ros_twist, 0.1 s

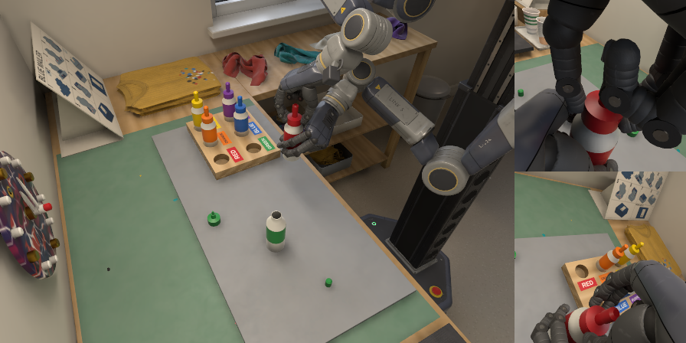R 449 -109 260, 0 0 -100, 62 -79 0, 25, tips 15 27 124, 24 67 125, 7 67 125, -10 40 64, -21 39 58. L 468 -118 182, 66 -40 -64, -51 -86 1, 17, tips 15 -28 124, 24 -57 125, 7 -63 125, -11 -44 55, -22 -42 51. Base. Camera 804 423 731, -31 -63 -71, -89 45 -1

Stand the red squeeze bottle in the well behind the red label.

right_twist: {linear: {x: 0.003, y: 0.002, z: -0.003}, angular: {x: 0.00, y: 0.00, z: -0.95}}
right_gripper: {position: 0.010}
right_thumb: {thumb_x: 0.004, thumb_y: 0.015, thumb_z: -0.005}
right_index: {index_x: -0.005, index_y: -0.015, index_z: 0.009}
right_middle: {middle_x: -0.008, middle_y: -0.016, middle_z: 0.002}
right_ring: {ring_x: 0.000, ring_y: 0.000, ring_z: -0.011}
right_little: {little_x: 0.002, little_y: 0.000, little_z: -0.009}
left_twist: {linear: {x: 0.001, y: 0.011, z: 0.000}, angular: {x: 0.01, y: 0.03, z: 0.60}}
left_gripper: {position: 0.002}
left_thumb: {thumb_x: 0.000, thumb_y: 0.000, thumb_z: 0.000}
left_index: {index_x: 0.000, index_y: 0.000, index_z: 0.000}
left_middle: {middle_x: 0.000, middle_y: 0.000, middle_z: 0.000}
left_ring: {ring_x: 0.000, ring_y: 0.000, ring_z: 0.000}
left_little: {little_x: 0.000, little_y: 0.000, little_z: 0.000}
cmd_vel: {linear: {x: 0.000, y: 0.000}, angular: {z: 0.00}}
